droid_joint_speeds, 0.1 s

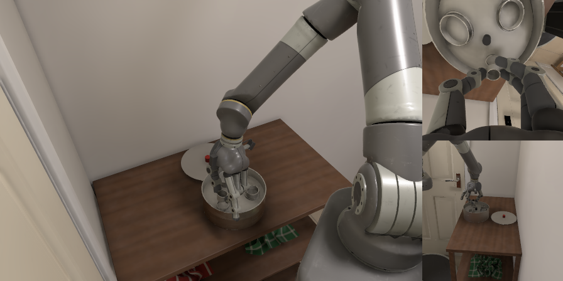R joints 68 47 51 126 -58 37 -151, 460 -109 122, 5 20 -98, -94 35 2, 26, tips 0 -24 175, 30 13 175, 0 25 178, -30 94 176. Torso joints 919. Base. Camera 125 445 870, 42 -64 -64, -85 -52 -4

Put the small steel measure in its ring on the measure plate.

[-0.03, 0.02, -0.04, 0.00, -0.02, -0.03, 0.03, 0.93, 0.000, -0.009, 0.000, 0.000, 0.000, 0.000, 0.000, 0.000, 0.000, 0.000, 0.000, 0.000, -0.001, 0.000, 0.000, 0.00]
